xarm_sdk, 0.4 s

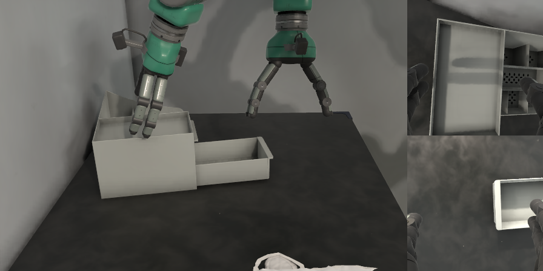R 651 -113 122, 0 28 -96, 97 24 7, 126, tips 0 -75 145, 12 74 147, -12 74 147. L 921 -36 155, 42 -8 -90, 26 -94 21, 113, tips 0 65 146, 12 -64 147, -12 -66 147. Camera 689 698 441, 15 -90 -42, -99 -14 -5
right.set_servo_cartesian([651.0, -113.3, 121.6, 175.6, -15.9, 105.3])
right.set_gripper_position(850)
right.move_thumb(0.0, -75.4, 145.3)
right.move_index(11.5, 73.9, 146.5)
right.move_middle(-11.5, 74.4, 146.8)
left.set_servo_cartesian([920.9, -35.9, 154.6, 167.1, -21.8, 20.3])
left.set_gripper_position(760)
left.move_thumb(0.0, 64.7, 145.6)
left.move_index(11.5, -64.2, 147.0)
left.move_middle(-11.5, -66.2, 146.7)

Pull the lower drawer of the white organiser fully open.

right.set_servo_cartesian([644.8, -115.0, 149.0, 175.9, -16.0, 105.3])
right.move_thumb(0.0, -75.5, 145.9)
right.move_index(11.5, 74.2, 146.3)
right.move_middle(-11.5, 74.3, 146.9)
left.set_servo_cartesian([901.3, -42.3, 225.0, 167.2, -21.5, 20.1])
left.set_gripper_position(850)
left.move_thumb(0.0, 74.9, 145.3)
left.move_index(11.5, -74.2, 147.0)
left.move_middle(-11.5, -74.2, 146.7)
